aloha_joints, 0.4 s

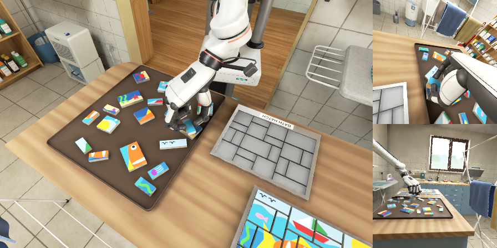R joints -2 1 126 -61 40 89, 584 -58 44, 13 9 -99, 57 -82 0, 8, tips 25 47 154, 25 87 156, 9 64 89, -15 60 80, -31 59 73. Torso joints 414. Base. Camera 951 10 526, -61 -13 -78, -20 98 0
[-0.041, 0.024, 2.201, -1.064, 0.706, 1.546, 0.06, 0.025, 0.047, 0.154, 0.025, 0.087, 0.156, 0.009, 0.064, 0.089, -0.015, 0.060, 0.080, -0.031, 0.059, 0.073, 0.414, 0.000, 0.000, 0.000]

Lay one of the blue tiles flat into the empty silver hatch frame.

[-0.018, -0.005, 2.231, -0.747, 0.404, 1.083, 0.00, 0.025, 0.055, 0.151, 0.026, 0.079, 0.152, 0.009, 0.064, 0.089, -0.015, 0.060, 0.079, -0.030, 0.059, 0.073, 0.414, 0.000, 0.000, 0.000]
